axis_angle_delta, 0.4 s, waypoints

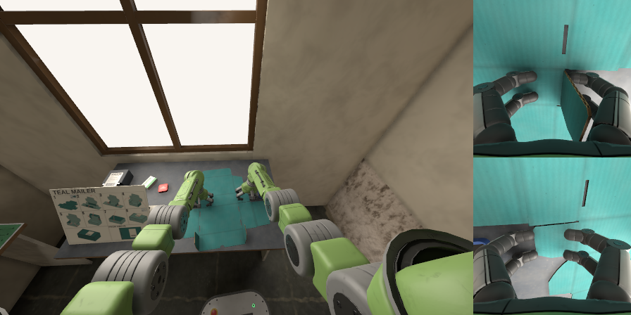R 616 -135 5, 0 23 -97, -1 97 23, 41, tips 18 -32 130, 18 24 129, -18 25 129, -18 -31 130. L 611 123 0, 1 -1 -100, -1 100 -1, 43, tips 18 30 130, 18 -29 130, -18 -30 131, -18 30 131. Base. Camera 112 -13 867, 70 -10 -70, -14 -99 0

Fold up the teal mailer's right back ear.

right position: 0.0 0.6 0.5; rotation: 1.00 0.00 0.00 5.6; gripper: 2.9; thumb: 0.1 0.3 0.0; index: 0.0 0.0 0.1; middle: 0.0 0.0 0.1; ring: 0.0 0.6 -0.1
left position: -0.3 -0.1 -0.7; rotation: 0.88 0.31 0.36 0.6; gripper: 5.2; index: 0.0 -0.9 0.4; middle: 0.0 -0.8 0.3; ring: 0.0 0.0 0.0
base: 0.0 0.0 0.0
